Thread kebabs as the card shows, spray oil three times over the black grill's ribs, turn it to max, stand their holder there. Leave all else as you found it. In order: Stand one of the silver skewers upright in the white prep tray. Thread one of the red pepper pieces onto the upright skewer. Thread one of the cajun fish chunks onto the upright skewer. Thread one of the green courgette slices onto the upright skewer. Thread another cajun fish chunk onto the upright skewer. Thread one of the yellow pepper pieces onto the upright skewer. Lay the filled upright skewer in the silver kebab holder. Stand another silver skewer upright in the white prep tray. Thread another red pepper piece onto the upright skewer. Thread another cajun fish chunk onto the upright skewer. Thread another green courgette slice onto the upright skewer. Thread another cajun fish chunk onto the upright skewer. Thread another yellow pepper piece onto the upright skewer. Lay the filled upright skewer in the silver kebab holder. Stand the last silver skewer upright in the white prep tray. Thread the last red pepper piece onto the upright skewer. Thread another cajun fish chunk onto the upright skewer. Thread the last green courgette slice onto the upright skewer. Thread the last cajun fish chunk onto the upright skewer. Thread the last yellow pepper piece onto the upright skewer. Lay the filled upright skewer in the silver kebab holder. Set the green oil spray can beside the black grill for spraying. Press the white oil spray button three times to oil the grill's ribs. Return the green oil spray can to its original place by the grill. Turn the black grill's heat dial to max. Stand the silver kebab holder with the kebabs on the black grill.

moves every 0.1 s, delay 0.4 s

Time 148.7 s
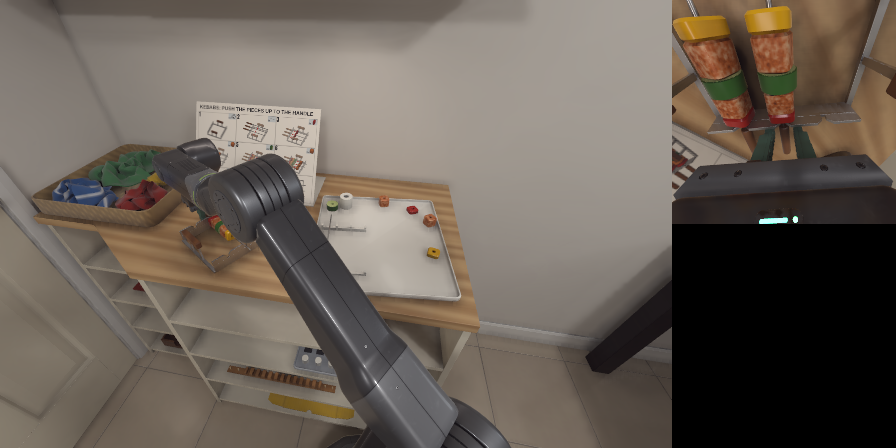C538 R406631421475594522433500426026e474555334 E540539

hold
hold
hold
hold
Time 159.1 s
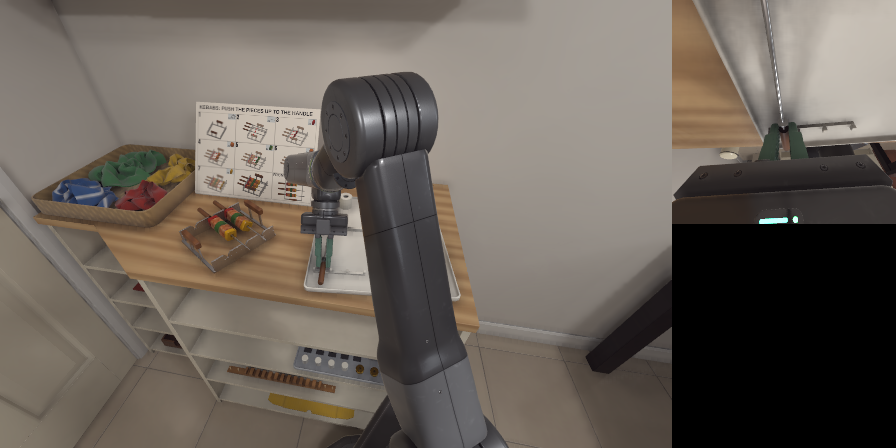C538 R493632374496587450600500492013e512527329 E540539

R505489516508533497500
R506495518509537496500
R507496519509538494500
R508496519508538493500
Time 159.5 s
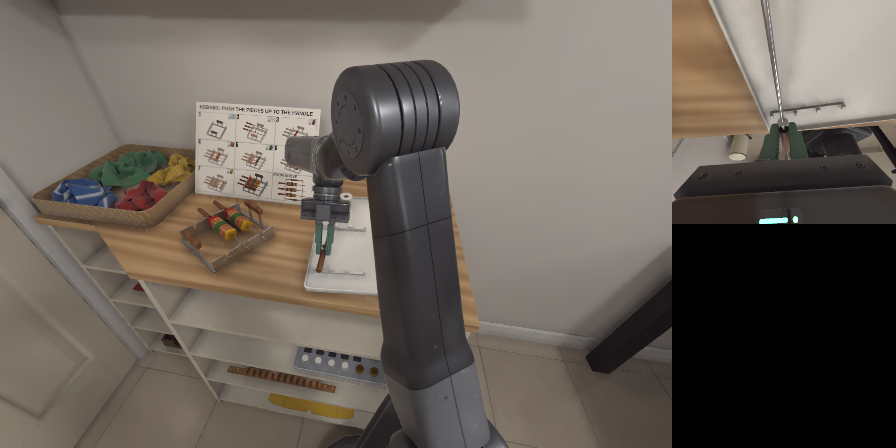C538 R494621375492588453598499482013e516523323 E540539

R509496519507538492500
R510496518505539491500
R510495517504539490500
R510495516503538489500
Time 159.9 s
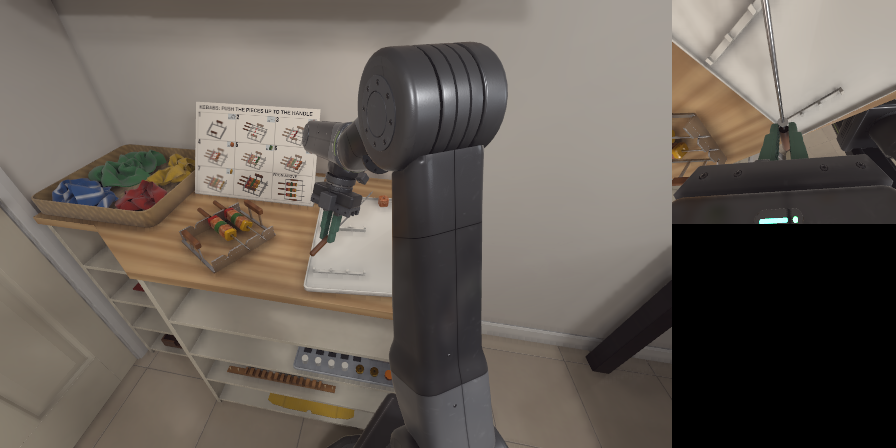C538 R496618383478594474574499433013e522519317 E540539

R510496516501538489500
R511496515499539490500
R512496515498539490500
R512495514496538490500
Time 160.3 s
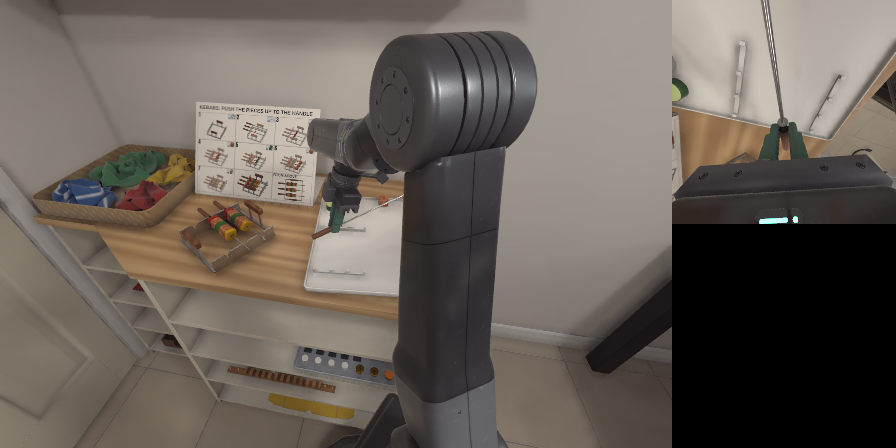C538 R500616392482598494524499403013e524517313 E540539

R511495513495538491500
R510496512494539492500
R510496512492539493500
R509495512491538494500
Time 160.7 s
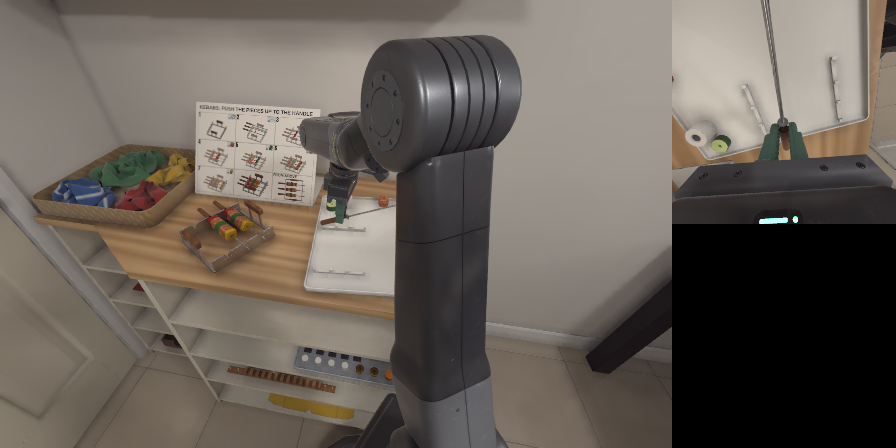C538 R505614399497600500465499406013e522518315 E540539

R508495511491538496500
R508495511490538497500
R507495512489539499500
R506495512490539501500
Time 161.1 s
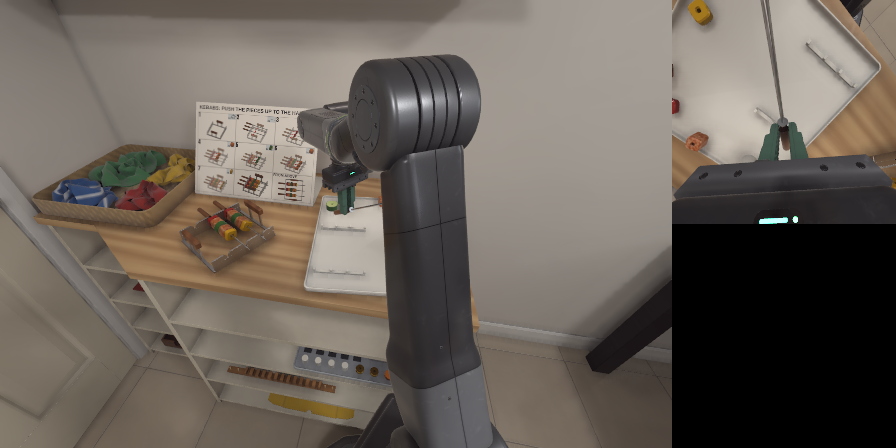C538 R509612405506599489418499442013e519523325 E540539

R505494512490538502500
R504494512490538503500
R504494514491538505500
R504493515492538507500
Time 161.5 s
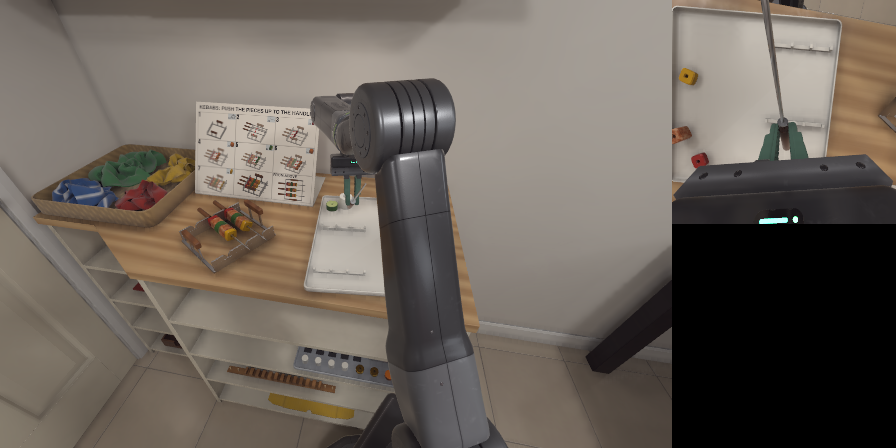C538 R512610410499596471400499498013e521531337 E540539

R504494516492539507500
R503494517494539508500
R503493517496539510500
R504492518497539510500
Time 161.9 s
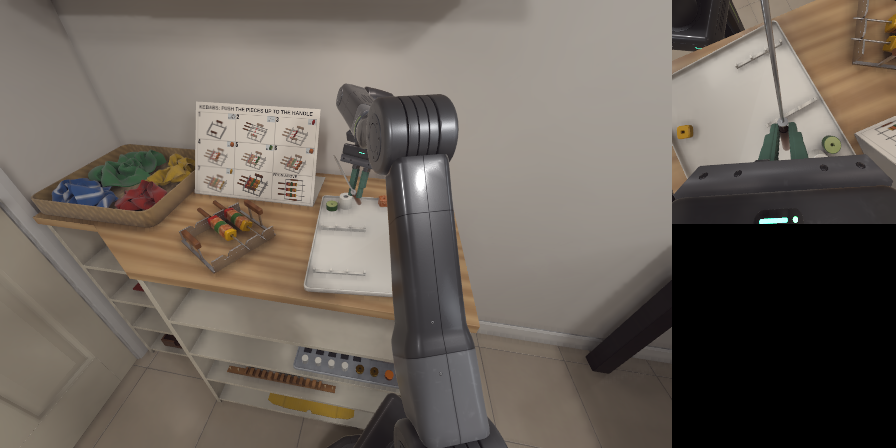C538 R514608417475590464416499555013e527537346 E540539

R505493519498538510500
R505493520500537511500
R504494520501536511500
R496497518502528513500
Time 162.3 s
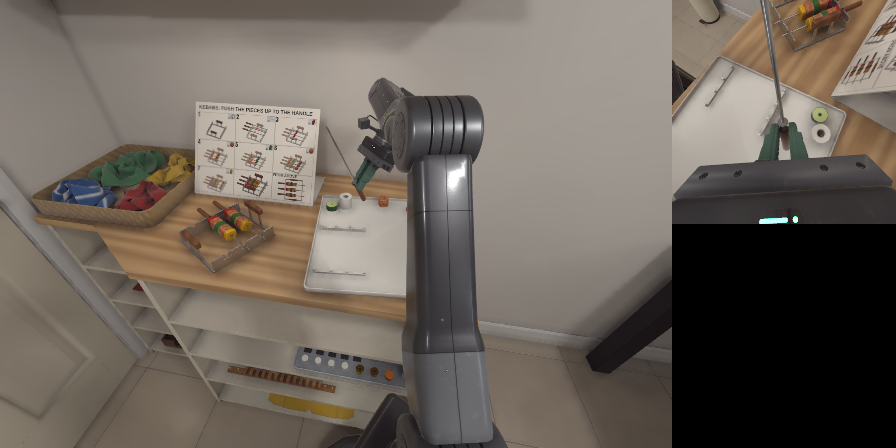C538 R515606425447582479462499592013e536536346 E540539

R486501516504519515500
R479505513505510515500
R478507509506503513500
R485509504504500509500
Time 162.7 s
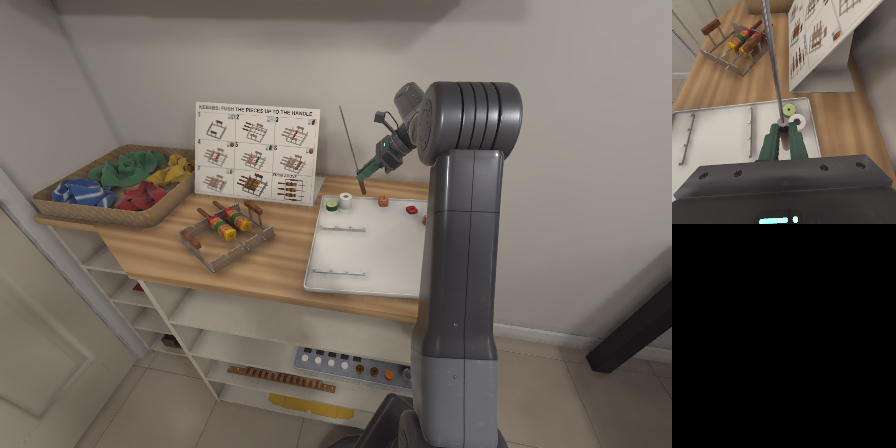C538 R517603434431571513518500598013e541531339 E540539

R493510500502500504500
R497511498
R499514498
R500518499
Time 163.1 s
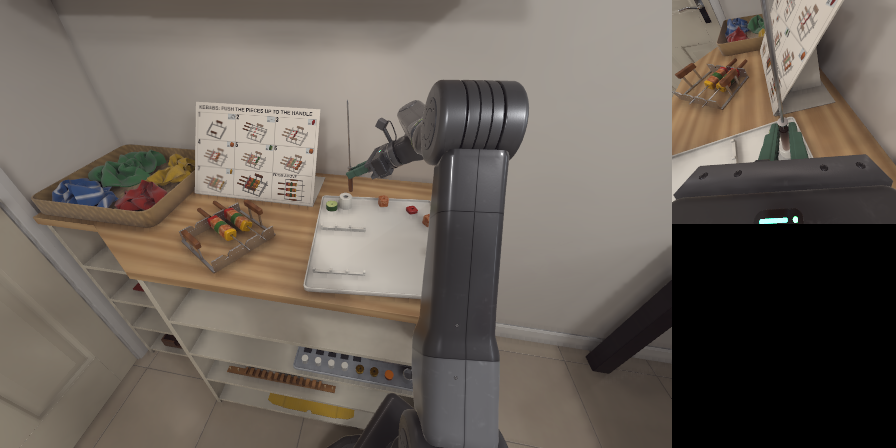C538 R509605441421554530535500594013e542531340 E540539

R500520499
R500518498
R500513498500500501500
R500506498
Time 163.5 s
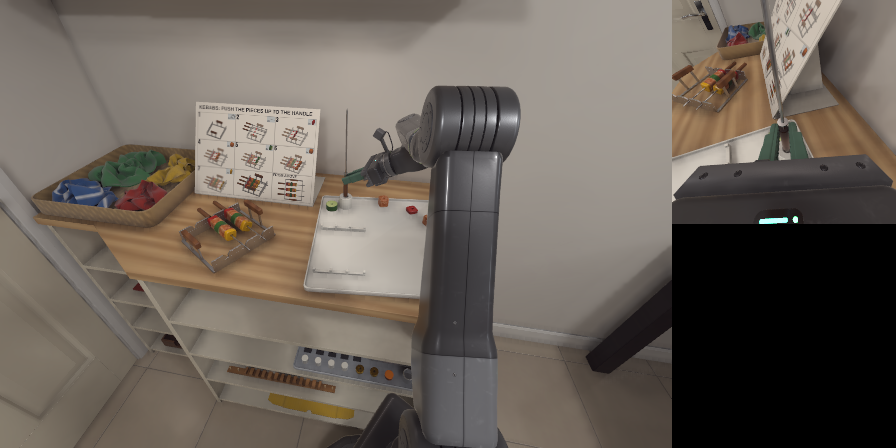C538 R507611441419550531535500594013e542533342 E540539

hold
hold
hold
hold
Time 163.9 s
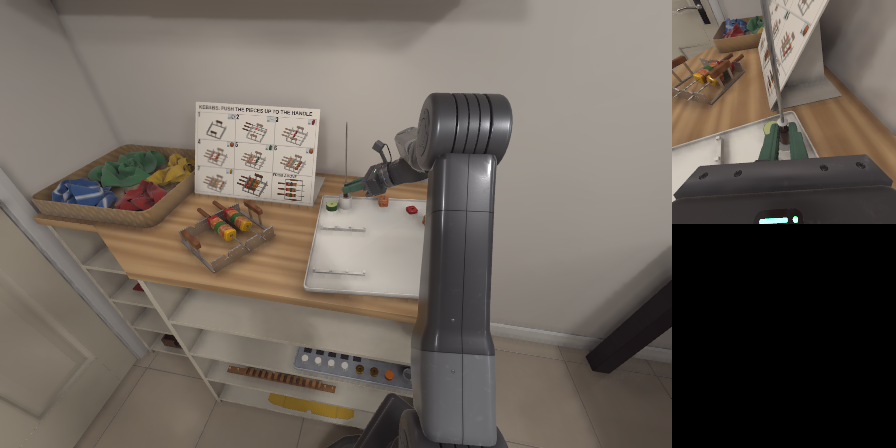C538 R508619441419550531536500593013e543536345 E540539

hold
hold
hold
hold
